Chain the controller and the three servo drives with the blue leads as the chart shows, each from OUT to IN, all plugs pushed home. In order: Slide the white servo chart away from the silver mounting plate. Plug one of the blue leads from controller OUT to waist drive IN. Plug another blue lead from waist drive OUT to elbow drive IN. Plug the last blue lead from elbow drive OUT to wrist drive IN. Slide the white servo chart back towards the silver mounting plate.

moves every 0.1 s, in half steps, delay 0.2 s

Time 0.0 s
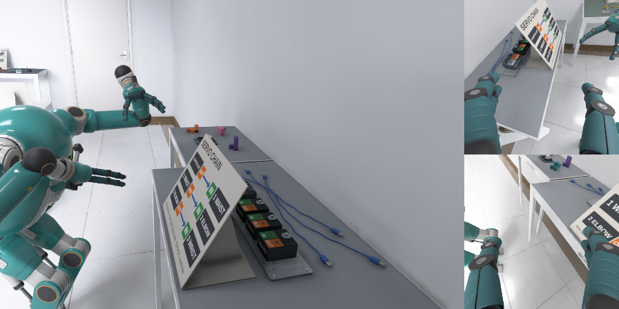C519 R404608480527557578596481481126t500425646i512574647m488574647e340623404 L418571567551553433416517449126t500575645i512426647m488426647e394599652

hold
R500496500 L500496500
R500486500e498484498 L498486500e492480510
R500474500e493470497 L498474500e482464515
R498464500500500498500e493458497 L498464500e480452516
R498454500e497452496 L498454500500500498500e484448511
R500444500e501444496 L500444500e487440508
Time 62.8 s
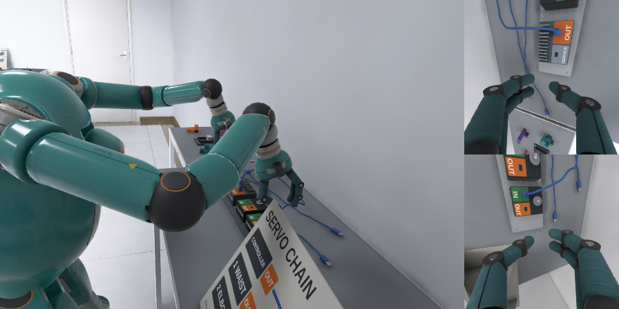C519 R537594431536593510589462526023t500479646i512519646m488519647e480558363 L506594540536593511411537474023t500521646i512481647m488481646e421558567

hold
R500502500 B502502500
B508506500
L501502502 B517512500
R505502506 B527519500
B535525500
B541529501
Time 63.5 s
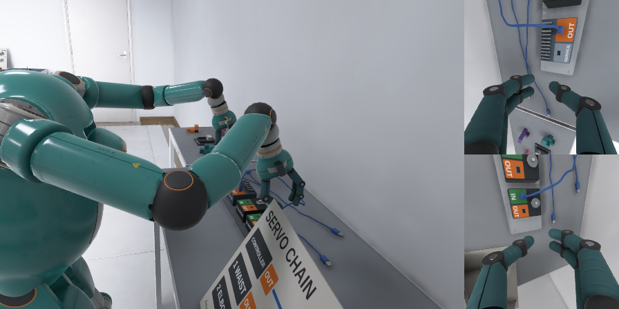C519 R539594434537593510589462526023t500479646i512519646m488519647e483559366 L508594542536593511411538474023t500521646i512481647m488481646e423558570

B545532501
B548534500
B549535500
B548535500
B545533500
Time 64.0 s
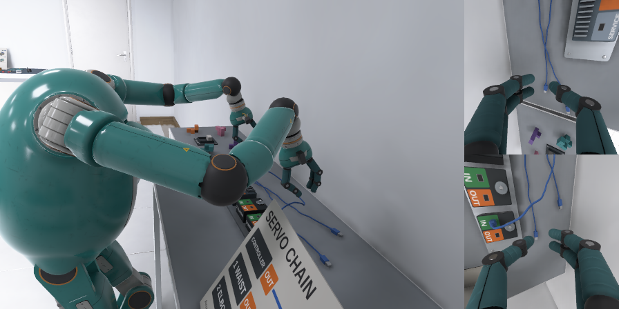C519 R557594456536593510589462526023t500479646i512519646m488519647e500559388 L525594564536593511411537474023t500521646i512481647m488481646e440558591

B541530500
B535525501
B527520501
B519514500
B510507500
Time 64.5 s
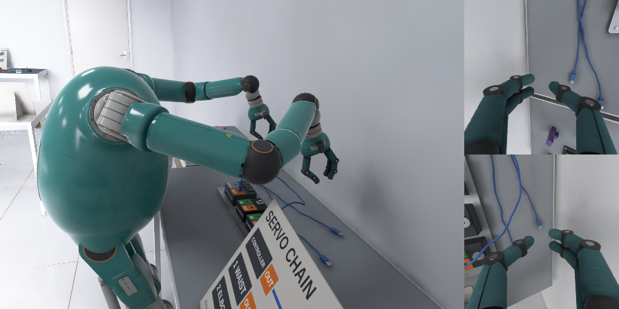C519 R575595479536593510589463526023t500479646i512519646m488519647e517558410 L543595588536593511411537474023t500521646i512481647m488481646e458558614

hold
hold
hold
hold
hold
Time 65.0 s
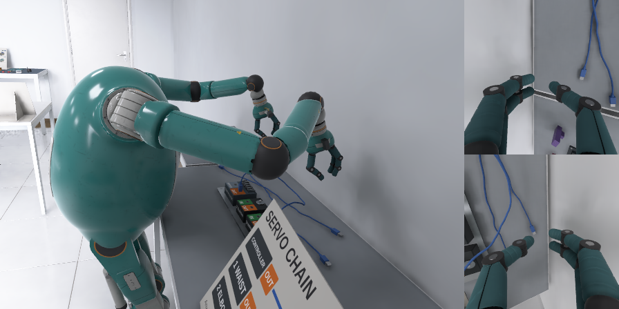C519 R579595484536593510589462526023t500479646i512519646m488519647e521558416 L546595592536593511411537474023t500521646i512481647m488481646e461558619

hold
hold
R502506499499498502500 L489506501499500502500
R505518497 L476516503499498504500
R510532495496496505500 L456530508498496506500
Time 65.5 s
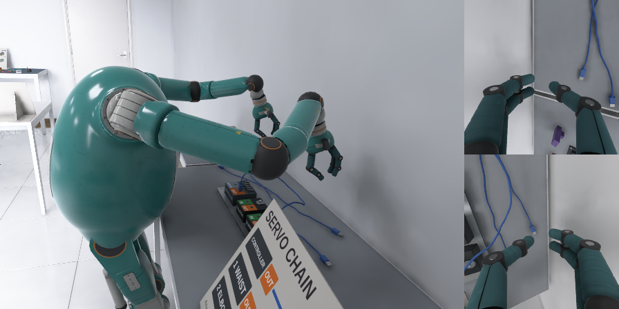C519 R579595484536593510589462526023t500479646i512519646m488519647e521559416 L546595592536593511411537474023t500521646i512481647m488481646e461559619

R514542489496492507500 L438542511498496508500
R518554489495490511500 L421552514497496512500
R518562487493488510500 L413558514494496513500
R520564487493488510500 L408560515494494513500
R521564485493488510500 L408560517496494513500
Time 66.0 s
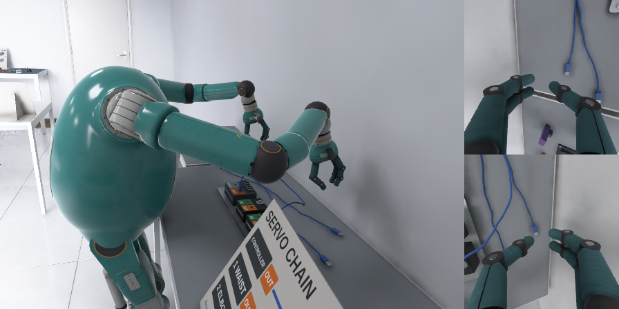C519 R581604482530595509589469532023t500479646i512519646m488519647e521561417 L533603595530595511410532471023t500521646i512481647m488481646e452562625

R523564486493488510500 L408562517496494513500
R520564487493490510500 L408562515496494513500
R518556489495490511500 L417554513497496512500
R515548490495492509500 L430544511495496509500
R512534493496494505500 L450532508496496507500
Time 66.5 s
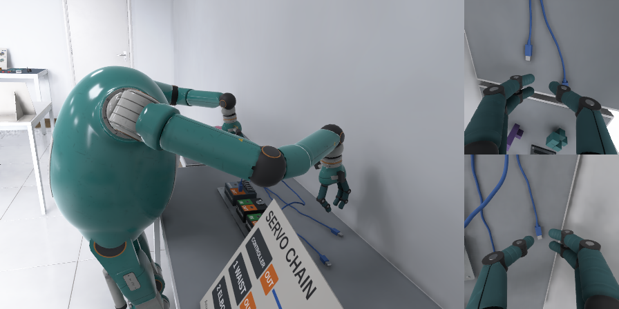C519 R587621478519598505588480544023t500479646i512519646m488519647e522566423 L508620599518598508409520465023t500521646i512481647m488481646e433566632

R507522496497496503500 L469522506498498506500
R505510497 L485510502
hold
L500500500
hold
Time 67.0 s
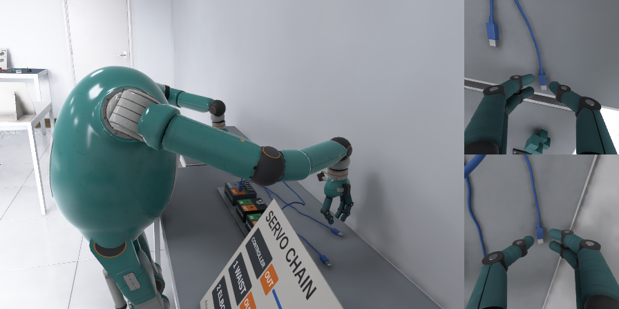C519 R589630476513599503586487549023t500479646i512519646m488519647e522568429 L496628601512599507408514462023t500521646i512481647m488481646e424566634

hold
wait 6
R502508501498498506500 L500504500497492503500
R502516501497496512500 L504512501496484507500
R504528501496496515500 L507522504492474512500
R504534501495496517500 L509530505489470516500
